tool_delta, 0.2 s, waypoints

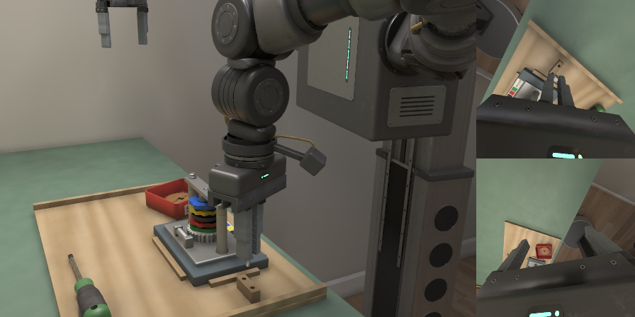R -257 70 1119, 0 100 0, 49 0 87, 110. L 15 306 577, 0 100 0, -60 0 -80, 9. Camera 1239, 0 30 95, 100 0 0

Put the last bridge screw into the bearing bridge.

R500500500 L485492481500500393491
